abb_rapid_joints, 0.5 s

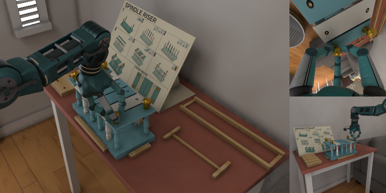R joints -85 28 67 12 -101 68, 164 467 165, 44 14 -89, 84 29 46, 22, tips 0 -20 152, 17 10 152, -16 9 152. Torso joints 823. Base. Camera 609 -45 763, -44 65 -62, 82 57 1
MoveAbsJ [-84.8,28.4,66.7,11.5,-100.6,67.7], vmax, fine, tool0;
g_MoveTo 22.5;
Set_thumb [0.0,-20.1,151.7];
Set_index [16.9,9.8,151.5];
Set_middle [-16.4,9.5,152.1];
Set_torso [822.9];
Set_base [0.0,0.0,0.0];

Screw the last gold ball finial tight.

MoveAbsJ [-83.8,39.3,46.9,9.9,-78.0,128.8], vmax, fine, tool0;
g_MoveTo 7.9;
Set_thumb [0.0,-10.5,147.7];
Set_index [5.6,3.3,146.1];
Set_middle [-4.0,2.0,145.7];
